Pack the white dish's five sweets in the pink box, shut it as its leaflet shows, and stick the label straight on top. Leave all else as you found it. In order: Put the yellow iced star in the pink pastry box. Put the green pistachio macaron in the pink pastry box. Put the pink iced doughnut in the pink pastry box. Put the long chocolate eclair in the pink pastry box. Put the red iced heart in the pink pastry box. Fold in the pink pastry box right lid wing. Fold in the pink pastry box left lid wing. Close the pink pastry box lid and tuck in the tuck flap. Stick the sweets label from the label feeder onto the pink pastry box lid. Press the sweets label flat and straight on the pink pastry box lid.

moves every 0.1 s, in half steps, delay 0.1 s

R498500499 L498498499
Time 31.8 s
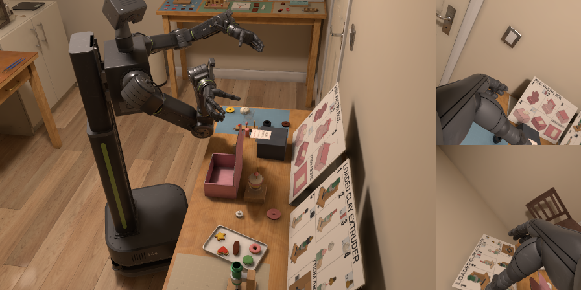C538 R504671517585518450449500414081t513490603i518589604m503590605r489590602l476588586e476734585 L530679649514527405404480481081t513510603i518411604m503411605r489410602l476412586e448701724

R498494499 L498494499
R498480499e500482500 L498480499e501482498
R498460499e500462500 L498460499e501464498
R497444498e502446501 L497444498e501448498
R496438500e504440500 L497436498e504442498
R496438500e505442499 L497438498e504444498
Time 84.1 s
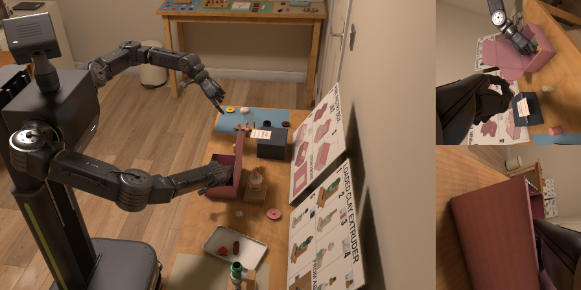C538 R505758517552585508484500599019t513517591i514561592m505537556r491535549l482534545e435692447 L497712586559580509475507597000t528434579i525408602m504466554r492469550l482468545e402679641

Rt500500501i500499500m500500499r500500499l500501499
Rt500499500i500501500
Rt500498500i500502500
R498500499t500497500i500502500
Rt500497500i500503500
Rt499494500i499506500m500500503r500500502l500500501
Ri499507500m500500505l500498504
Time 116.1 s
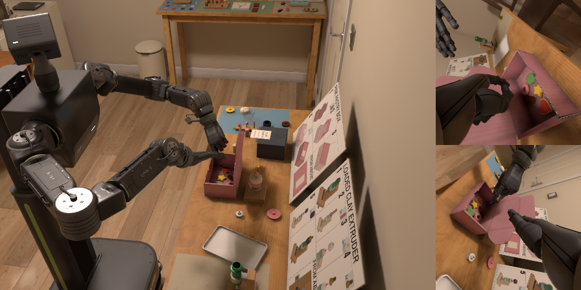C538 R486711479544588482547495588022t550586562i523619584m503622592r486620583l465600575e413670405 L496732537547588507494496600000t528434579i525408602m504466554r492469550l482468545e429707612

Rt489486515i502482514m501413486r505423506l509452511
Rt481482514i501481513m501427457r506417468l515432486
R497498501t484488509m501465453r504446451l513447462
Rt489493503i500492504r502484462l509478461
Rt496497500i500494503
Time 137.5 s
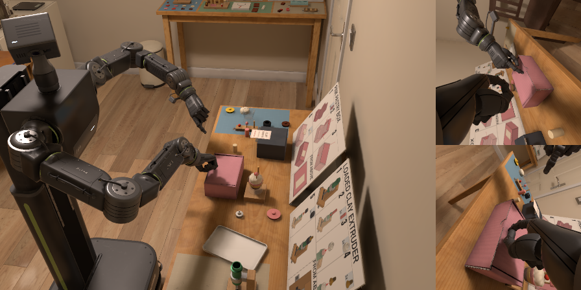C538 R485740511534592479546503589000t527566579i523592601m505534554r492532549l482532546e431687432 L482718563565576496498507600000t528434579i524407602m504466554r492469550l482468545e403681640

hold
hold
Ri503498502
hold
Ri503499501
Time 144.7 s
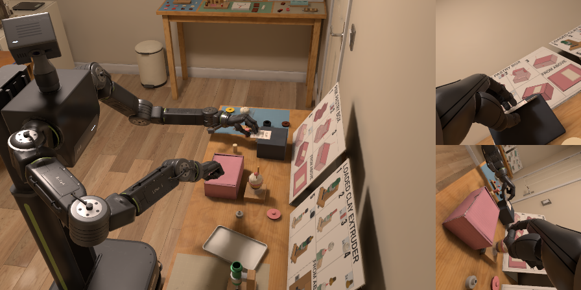C538 R492726487549587499540478589000t527566579i524592602m505534554r492532549l482532546e416680409 L528739573571555457444582514009t513473605i520452606m505450605r491466555l482467550e411729603

Lt500495500i500506500m500505500
Lt499495500i500503500m500500499
Lt499494500m500500499
Lt500495498i499505498m500504498
Lt501489496i497510497m500508498r500500498l500500499
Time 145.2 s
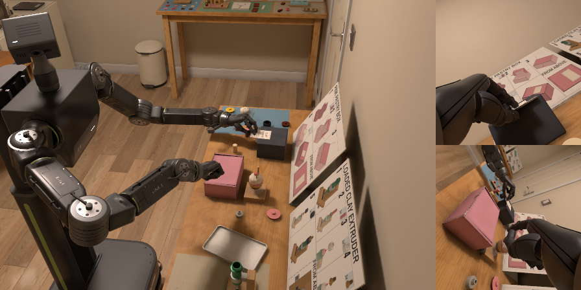C538 R492726488549587499540478589000t527566579i524592602m505534554r492532549l482532546e416680409 L527739573571555457444582513003t513469606i521455606m505452605r491466555l482467550e411729603

Lt502484493i496513495m499510496l500500498
Lt501484493i496514495m499510496r500500497l501500498
Lm499510495l501500498
Lr500500498l501500498
L496500500i495510495r500500498l500500498
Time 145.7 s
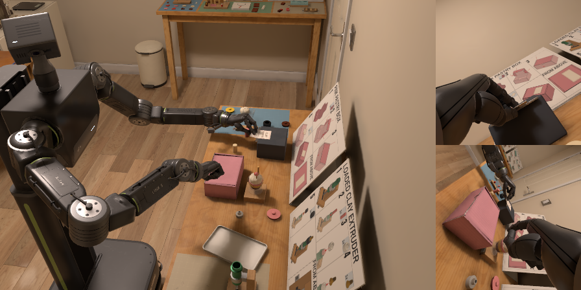C538 R492726487549587499540478589000t527566579i524592602m505534554r492532549l482532546e416680409 L528738573571555457445582513000t513466604i522458605m506455605r491466552l483467547e411729603

L494496499t502484493m499508496r500500498l500500498
L493488500r500500498l500500498
L489480503
L485470503i496511495r500499498l500499498
L483464502
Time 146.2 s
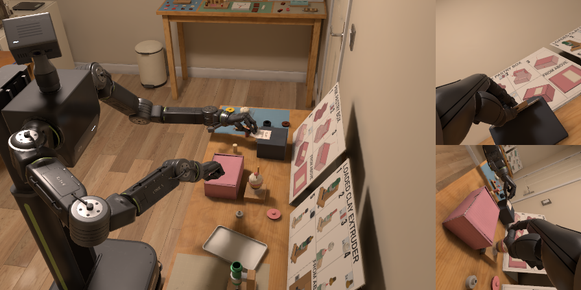C538 R492726487549587499540478589000t527566579i524592602m505534554r492532549l482532546e416680409 L527736573571555457444582513000t513465604i520459605m506456605r492467550l482467545e410728606

L485458503
L485452503
L482448503t503486494m498508496r500499499l500499499
L480442502
L482452503
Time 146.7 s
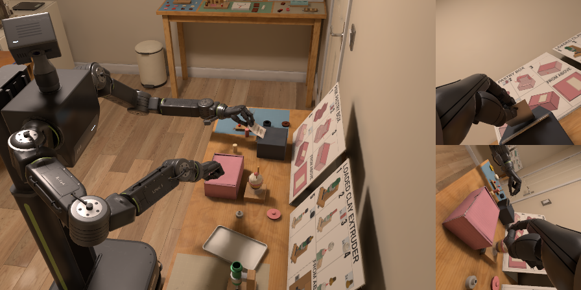C538 R492726487549587499540478589000t527566579i524592602m505534554r492532549l482532546e416680409 L524727574571556457444582513000t512465604i520458605m505456605r492465548l482466543e408721616

L488470500
Lr500499499
L498494499
hold
hold
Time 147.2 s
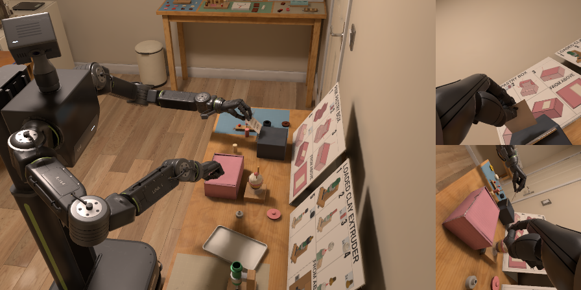C538 R492726487549587499540478589000t527566579i524592602m505534554r492532549l482532546e416680409 L522722574571556457444582513000t512465604i520458605m504456605r492464547l482465542e408718620

L497498498498498499500
L493500492497498498500
L485500478497498498500
L477500459497498498500
L465500436495496497500
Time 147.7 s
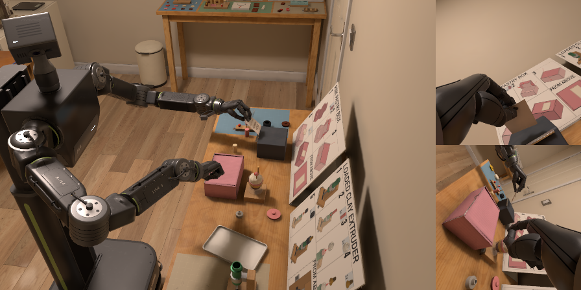C538 R492726488549587499540478589000t527566579i524592602m505534554r492532549l482532546e416680409 L521722571572554457445583511000t512465604i520458605m504456605r492464547l482465542e407719619

L454500416494496499500e494510494
L445500399492496498500e495516488
L443502391492496498500e497524477
L441506390492496498500e498534464
L441508390492496498500e496542451
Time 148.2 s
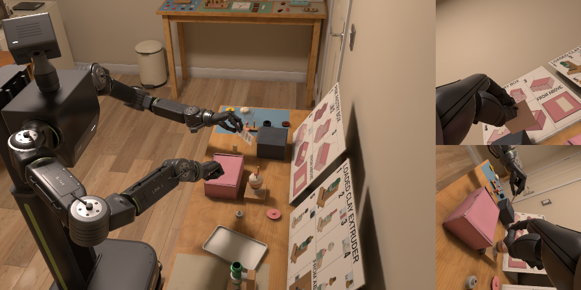C538 R492726487549587499540478589000t527566579i524592602m505534554r492532549l482532546e416681409 L510723550575550457446584505000t512465604i520458605m504456605r492464547l482465542e405723616

L441512390494496499500e493548440
L441512390494496499500
L444512393494496499500
L446510402493496496500m501508495
L457508419
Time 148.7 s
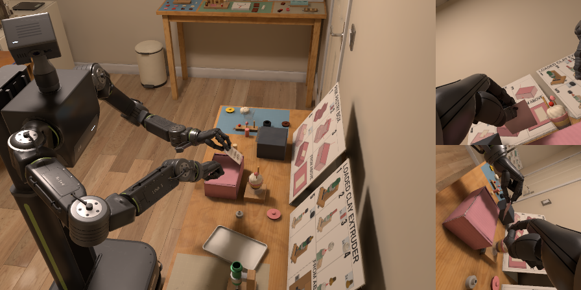C538 R492726487549587499540478589000t527566579i524592602m505534554r492532549l482532546e416681409 L498725527577547457447585499000t512465604i520458605m504456605r492464547l482465542e403733602

L467506441497498498500
L481504466
hold
hold
hold
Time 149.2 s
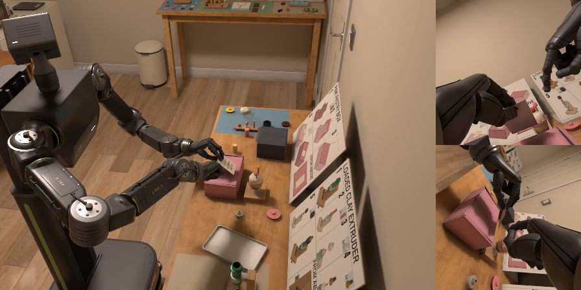C538 R492726487549587499540478589000t527566579i524592602m505534554r492532549l482532546e416681409 L494726519578546457448585497000t513465604i520458605m507457604r492464547l482465542e402737596

hold
L497498501
hold
L497500501
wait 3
R507508520 L498514503498502499500
R518520541 L498530503
R531534562 L493538505498502499500i498509496m498509494
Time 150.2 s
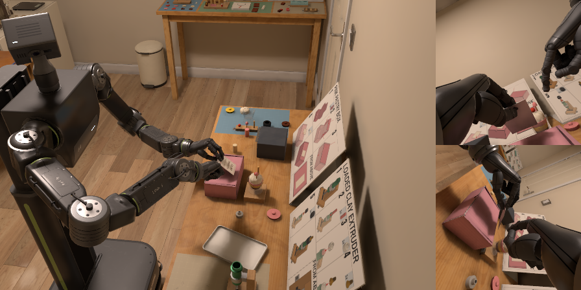C538 R493727489549587499540478589000t527566579i524592602m505534554r492532549l482532546e418682412 L494728519578546457448585497000t513465604i520458605m507457604r492464547l482465542e400737595

R536540574 L488538505e470514487
R532540569 L484534504
R524538558501498498500 L484534504
R514542536 L487522502
R505544519
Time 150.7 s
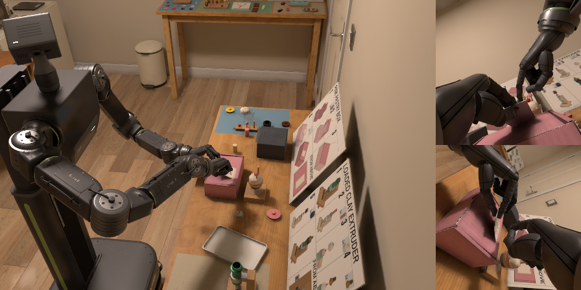C538 R500735502548587500540478589000t527566579i524592602m505534554r492532549l482532546e426689424 L492736520577545456448585497000t513466604i522459605m507457604r492464547l482465542e394739594

R499542506
R496534502 L497500501
R497528501
R497524501
hold
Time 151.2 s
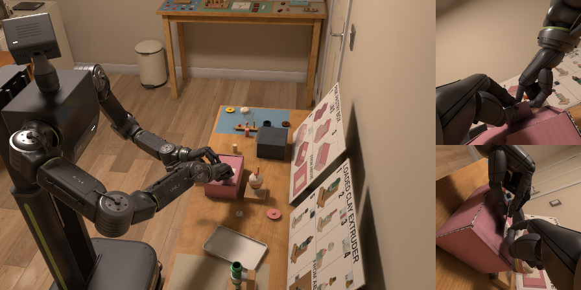C538 R500743504549587500539477589000t527566579i523594602m505534554r492532549l482532546e425694426 L491737520577545456448585497000t513466604i522459605m507457604r492464547l482465542e394740594

R498512499
R500510500 Lt504485494i496508497
Ri503496501
Ri503495502
Ri503494502
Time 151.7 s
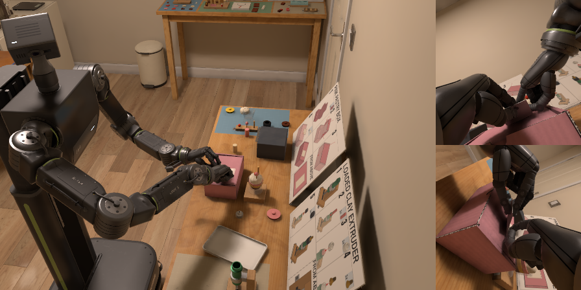C538 R500744504550587502539476589000t527566579i522596600m505534554r492532549l482532546e425694426 L491737520577545456448585497000t513466604i521459605m507457604r492464547l482465542e394740593

Lt502492497i498504498m498505497
Ri504493502 Lt500499500i501500500m500500501
Lt500501500i500499500m500499500
Lt500501500i500498501m501498500
Ri505493503 Lt500502499i500497500m501497499
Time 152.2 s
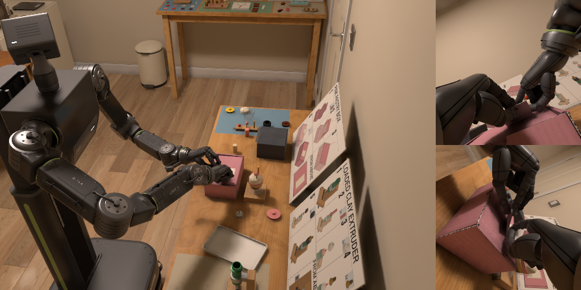C538 R500744504550587502539476589000t527566579i522596600m505534554r492532549l482532546e425694426 L491736520577545456448585497000t513468604i521459605m507456604r492464547l482465542e394740594

Lt500502500i501494502m501497500
Ri505492503 Lt500508500i501487500m500493500r500501503l501501502
Ri505490503 Lt500510500i500489500m499493501l501501504
Ri505489504 Lt500510500i500490500r500501506l500501503
Lt500507500i499497499m498497501r500501504l500501505
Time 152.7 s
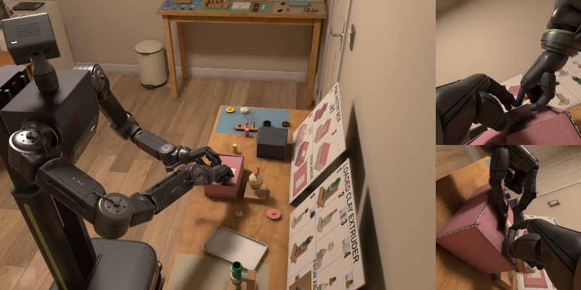C538 R500744504550587502539475589000t527566579i523595601m505534554r492532549l482532546e425694426 L491736520577545456448585497015t512476604i520448606m507448604r492465550l482466545e394740594

Ri505489504 L497498501r500500503
L492498502r500500502
Ri505488503 L485498503r500500502
L481496505t502499500l500500501
L475494507
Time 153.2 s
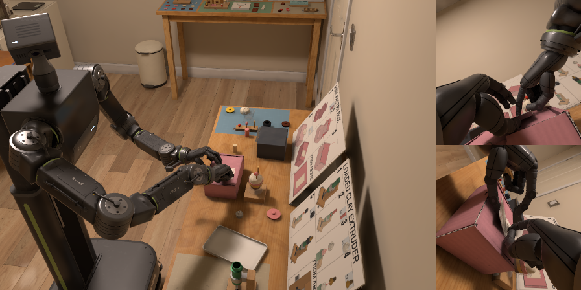C538 R500743504550587503539475589000t527566579i525594601m505534554r492532549l482532546e425694425 L490736520578545456448586497022t511481604i520447605m506447605r492466554l482467549e393740594

Ri502487504 L469492510t503498500r500501501
L468486516t504498500
Ri501486504 L473476526t501496500
Ri500486504 L484470532t499495500
Ri500485504 L486466536
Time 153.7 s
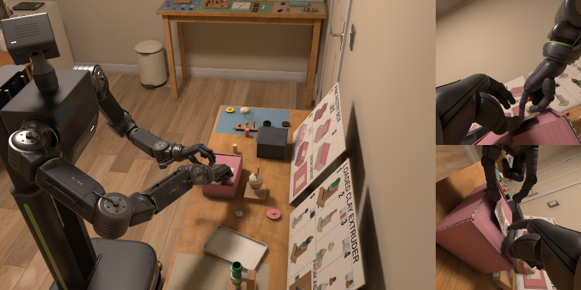C538 R500743504550587503539475589000t527566579i527594601m505534554r492532549l482532546e425694426 L484733523578545456448585497018t514478604i520447605m506447605r492467556l482467550e389738600

Ri499485504 L489472531
L494482518
Ri499485504 L499492506
Ri499485504
Ri498485504
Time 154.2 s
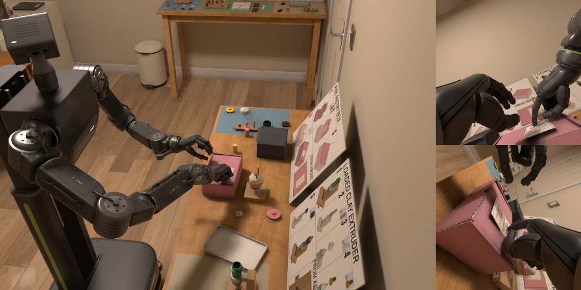C538 R500743505550587503538475589000t527566579i526593601m505534554r492532549l482532546e425694426 L483729528577545456448585497015t513475604i520447605m506447605r492467556l482467550e389736604

hold
Ri498484504
hold
Ri498484505
Ri498484505 L503502499
Ri498483505
hold
Ri498484504
hold
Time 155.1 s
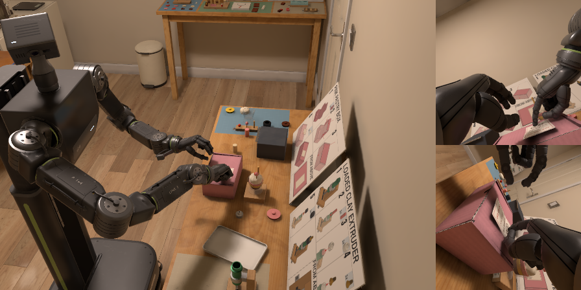C538 R500743505550587503538475589000t527566579i524593602m505534554r492532549l482532546e425694426 L483729528578545456448585497015t513474604i520447605m506447605r492467556l482467550e389736604

hold
R496490500494506503500i500484504 L502488508t500507500i500493500m500493500
R486470504 L505476519t500512500i500488500m500488500
R473468507495506501500 L507460532t500517500i500483500m500483500
R463478508i501494501 L506448541t500518500i500482500m500482500
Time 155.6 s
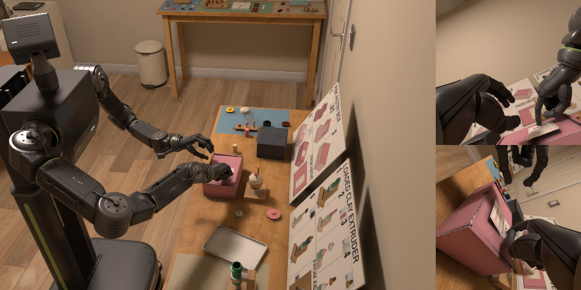C538 R499741505549587500540477589000t527566579i523580606m505534554r492532549l482532546e425694425 L484727530577545456448585497031t512482604i520438605m506438605r492467556l482467550e391734607

R467502509i501510498e492506493 L509444549t500519500i500482500m500482500
R481522505i501514496e496510502 L514446556t500519499i500485500m500482500
R495528501i501512496e499512506 L519454562t500514499i500490500m500486500
R497522501i500506498 L524464567t500508499i500494500
R498496499i500503499 L524472567i500496499
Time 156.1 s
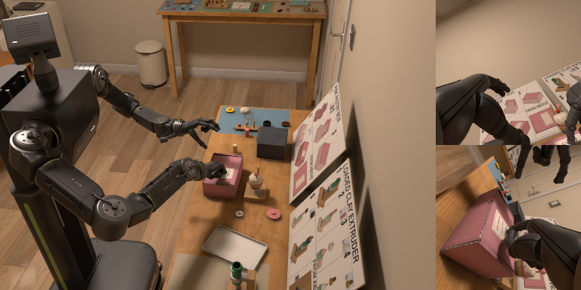C538 R494743506549587499541478588000t527566579i524591602m505534554r492532549l482532546e424696424 L487716542577545456448585497081t512509604i520414605m506412606r492467556l482467550e394724619

R494474499 L523476564
R482470503i501500500 L518482552
R465480508 L512486539
R468504507 L506492522
R480522502
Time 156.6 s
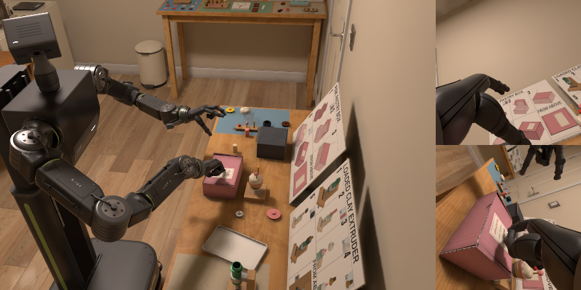C538 R491739507549587499541478588000t527566579i524593602m505534554r492532549l482532546e423696423 L492712554577545456448585497081t512510603i520414605m506410605r492467556l482467550e393717626

R493530500 L499498502500500500500
R498522499
R498496499
R494472499 L498500499
R480468502
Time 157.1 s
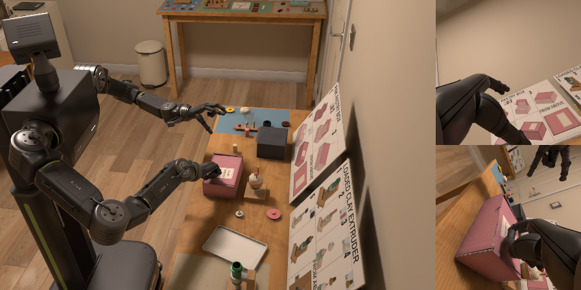C538 R490742507549587499541478588000t527566579i524593602m505534554r492532549l482532546e422697423 L492712554577545456448585497081t512510603i520414605m506410605r492467556l482467550e393717626

R465480508
R468506507
R482524503
R493532500
R498526499
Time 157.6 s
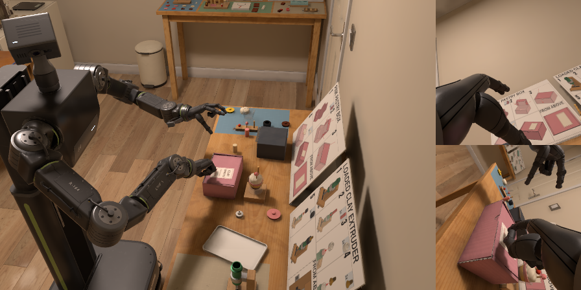C538 R485742508549587499541478588000t527566579i524593602m505534554r492532549l482532546e420700422 L492712554577545456448585497081t512510603i520414605m506410605r492467556l482467550e393717626

R497516498
R497508498
Ri501497501
Ri502496501
Ri502496502
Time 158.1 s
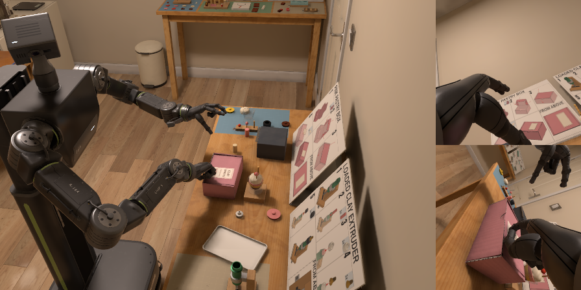C538 R485744508549587500541477588000t527566579i523595601m505534554r492532549l482532546e419701422 L492712554577545456448585497081t512510603i520414605m506410605r492467556l482467550e393717626

Ri503496502
Ri503495502
hold
Ri503495502 L497498501
Ri503494502
Ri504493502
hold
Ri504493502
Ri504492502
R498506499i504492503
R498502499
R498494499
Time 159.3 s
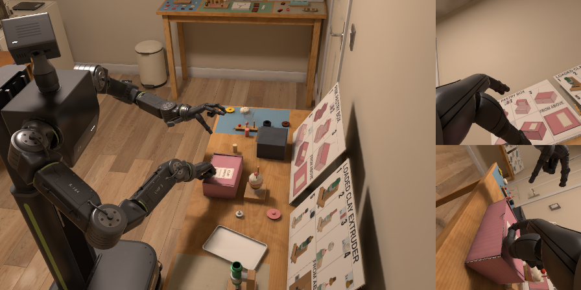C538 R485744508550587500541476588000t527566579i524594601m505534554r492532549l482532546e419701422 L492712554577545456448585497081t512510603i520414605m506410605r492467556l482467550e393717626

R498484499i503491503
R497472501
R497458498e513466494 L497498498
R495442493i499502499
R491434483496502500500i497506498
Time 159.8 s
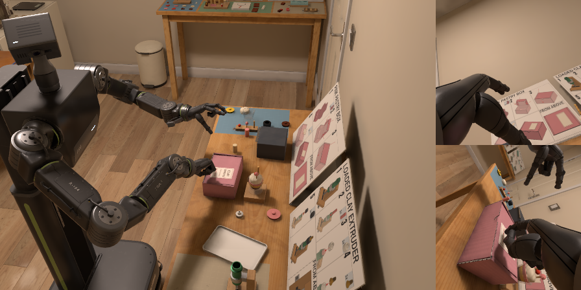C538 R485737508549587499541478588000t527566579i527586604m505534554r492532549l482532546e421696421 L492712554577545456448585497081t512510603i520414605m506410605r492467556l482467550e393717626

R483434469489504498500i497506498
R474434453481508496500i498504499
R466430434475512495500
R463424425471514495500
R462424422471514495500
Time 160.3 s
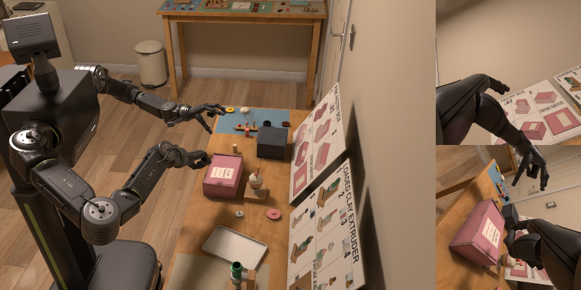C538 R480722497551585485546488588000t527566579i524592602m505534554r492532549l482532546e419686414 L492712554577545456448585497081t512510603i520414605m506410605r492467556l482467550e393717626

R467432430474512497500
R472446445479510497500
R481464461485506498500
R489480480
hold
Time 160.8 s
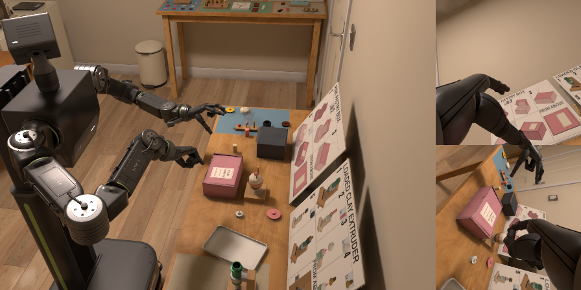C538 R475712486552580470551499586000t527566579i524592602m505534554r492532549l482532546e416678408 L492712554577545456448585497081t512510603i520414605m506410605r492467556l482467550e393717626

hold
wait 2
Rt500494507i499500500m500499504r500500501
Rt498476520i497499501m500499518r500497509l500498503
Rt492451526i495498501m499522544r499506536l501498522
Rt489436519i495497502m499550547r498535551l498517542
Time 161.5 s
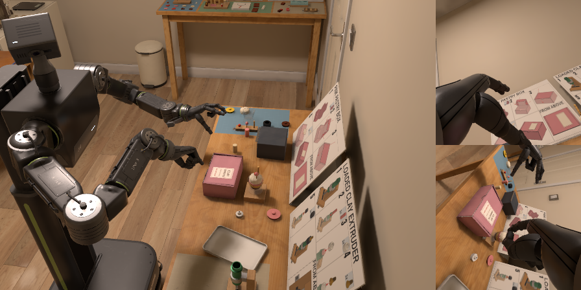C538 R475711485552580469551500586000t527553592i522592603m505532565r492529555l482530548e416678408 L492712554577545456448585497081t512510603i520414605m506410605r492467556l482467550e393717626

Rt488446506r498559541l494550538
Rt491466497m500534509r499554518l493556519
Rm500517499r498526503l498538500
Rt498494498r499511498l500516494
Rl500507497
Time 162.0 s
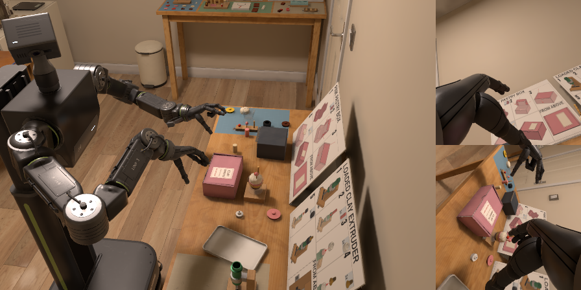C538 R475711485552580469551500586081t513491604i518589604m504586605r490586603l476583588e416678408 L492712554577545456448585497081t512510603i520414605m506410605r492467556l482467550e393717626

Rm500502500l500504498
hold
hold
hold
hold
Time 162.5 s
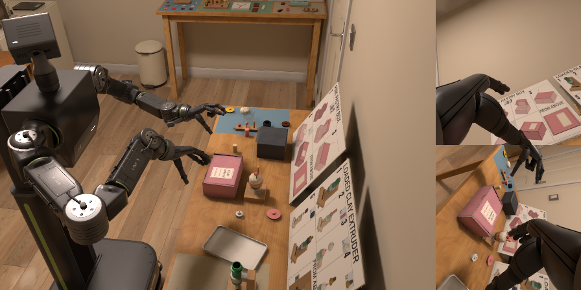C538 R475711485552580469551500586081t513489603i518589604m504590605r489590602l476588586e416678408 L492712554577545456448585497081t512510603i520414605m506410605r492467556l482467550e393717626

hold
hold
hold
hold
hold
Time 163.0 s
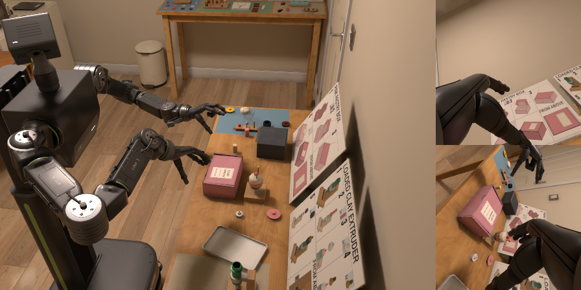C538 R475711485552580469551500586081t512489603i518589604m504590605r489590602l476588586e416678408 L492712554577545456448585497081t512510603i520414605m506410605r492467556l482467550e393717626

done
